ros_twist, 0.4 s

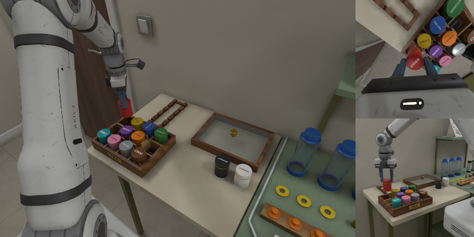R 474 347 148, -1 -1 -100, -67 -74 1, 47. Base. Camera 53 -271 627, 60 50 -63, 61 -79 -5

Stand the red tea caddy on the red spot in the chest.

twist: {linear: {x: 0.003, y: 0.013, z: -0.016}, angular: {x: 0.00, y: 0.00, z: 0.00}}
gripper: {position: 0.043}
cmd_vel: {linear: {x: 0.000, y: 0.000}, angular: {z: 0.000}}
